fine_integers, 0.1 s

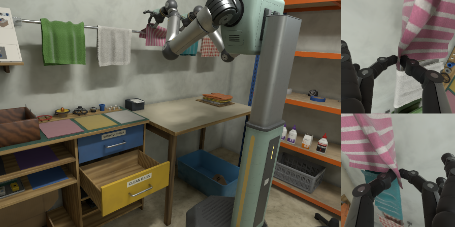R 756 -143 1419, 91 -1 -40, 40 -1 91, 0, tips 0 -11 144, 23 78 145, 0 7 146, -23 78 145. L 760 107 1417, 91 0 -41, -41 1 -91, 1, tips 0 11 144, 23 -88 141, 0 -8 146, -23 -78 145. Base. Camera -597 1118 1286, 70 -65 -29, -67 -74 6
75615,-14297,141904,15234,14955,9844,0,0,-1066,14380,2303,7807,14484,0,690,14567,-2303,7773,14474,76032,10681,141705,-15121,15204,-9729,62,0,1061,14415,2303,-8790,14078,0,-772,14553,-2303,-7802,14458,0,0,0

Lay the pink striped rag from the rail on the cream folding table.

74297,-14290,142179,14973,14737,10015,0,0,-304,14071,2303,7820,14468,0,-716,13864,-2303,7833,14485,74702,10625,141927,-14876,14968,-9937,53,0,160,14015,2303,-8905,14028,0,612,13936,-2303,-7838,14442,5,-1,0
